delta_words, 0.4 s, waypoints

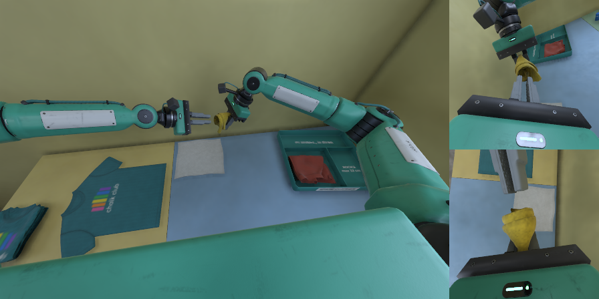R 0 429 463, -48 88 -6, -34 -13 93, 14. L -66 374 433, 85 38 38, 9 60 -80, 11. Base. Head -8 52. Camera 725, 0 79 61, 100 0 0

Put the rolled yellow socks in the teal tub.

R right 70 down 5 away 7 tipaway 1 cw 3 tipright 6 close 6 L left 16 near 8 tipaway 10 cw 8 tipleft 9 open 4 B500500500
